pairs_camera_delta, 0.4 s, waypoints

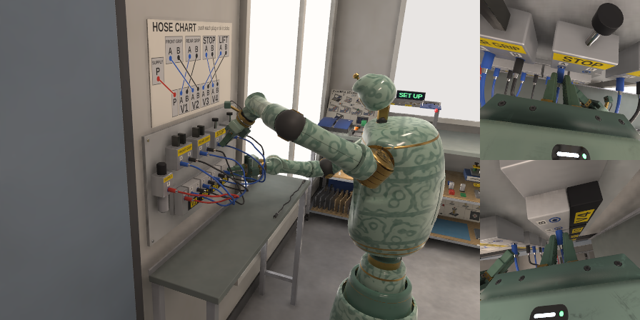R -39 50 1622, -89 14 -43, -3 93 36, 12. L -61 -67 1514, -59 63 51, 44 -28 85, 12. Base. Camera 773, 3 -95 -32

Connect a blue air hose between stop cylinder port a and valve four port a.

R: position x=-17 y=-3 z=+8 rotation rx=-0.1 ry=+0.4 rz=+0.4 grip=-12 | L: position x=-18 y=-2 z=+9 rotation rx=+0.1 ry=+0.2 rz=+0.6 grip=-12 | base forward=+0 left=+0 turn_left=+0.1
